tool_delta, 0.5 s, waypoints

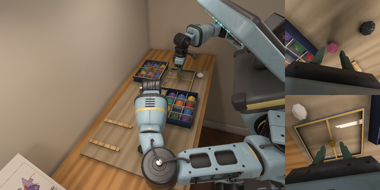R 178 623 915, -1 100 0, -38 0 -93, 46. L 0 634 538, 0 100 0, -96 0 -29, 49. Base. Camera 693, -6 65 76, 100 9 0

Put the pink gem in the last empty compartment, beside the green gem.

R500500500 L501500522501500501500 B500500500
